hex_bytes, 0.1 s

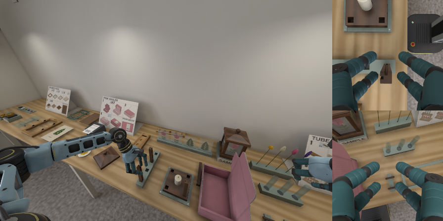R 479 382 213, 27 88 39, 83 0 -56, 23, tips 19 -19 131, 19 20 131, -19 20 131, -19 -20 131. L -132 548 344, 41 90 -15, -36 0 -93, 32, tips 19 24 131, 19 -24 131, -19 -23 131, -19 24 131. Base. Head 21 30. Camera 1522, 0 51 86, 100 0 0

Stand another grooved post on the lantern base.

800800800800800800C9E800800800800800800800800800800800800800800800800800800B76800800800800800800800800800800800800800800800800800
